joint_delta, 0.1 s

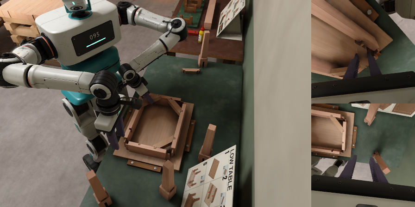R joints 118 28 -115 69 -63 89 5, 556 -213 1092, 0 0 -100, 51 -86 0, 44. L joints 91 16 -114 119 -101 93 1, 326 138 867, 10 40 -91, -97 25 0, 27. Torso joints 397. Base. Camera 989 -424 1765, -50 46 -73, 69 72 -3

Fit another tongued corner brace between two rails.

L485496487490480489502473 B500500500
